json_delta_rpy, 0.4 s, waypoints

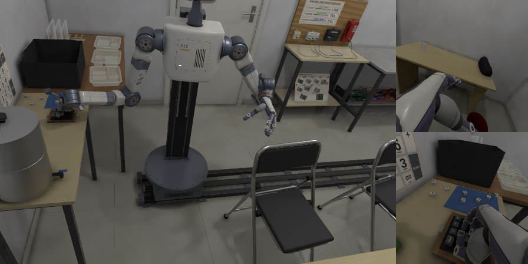R 157 -671 24, 4 -47 -88, -99 -10 1, 6, tips 17 31 107, 18 61 108, 6 44 66, -10 42 59, -22 40 54. L 494 262 275, 52 -65 -56, -81 -58 -7, 96, tips 15 12 123, 21 -106 124, 4 -106 125, -13 -107 122, -28 -104 102. Base. Camera 1414 -153 955, -77 15 -62, 8 99 13

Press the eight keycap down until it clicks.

{"right": {"position": {"x": -0.1, "y": 0.1, "z": 5.8}, "rotation": {"roll": -0.1, "pitch": 0.0, "yaw": 0.0}, "grip": 0.06, "thumb": {"thumb_x": 0.0, "thumb_y": 1.1, "thumb_z": 0.0}, "index": {"index_x": -1.0, "index_y": 1.7, "index_z": 0.0}, "middle": {"middle_x": 0.0, "middle_y": -0.1, "middle_z": 6.4}, "ring": {"ring_x": 0.0, "ring_y": -1.0, "ring_z": 5.0}, "little": {"little_x": 0.0, "little_y": 0.0, "little_z": 2.0}}, "left": {"position": {"x": 0.0, "y": 0.1, "z": 0.1}}, "base": {"forward": -0.1, "left": 0.0, "turn_left": 0.0}}
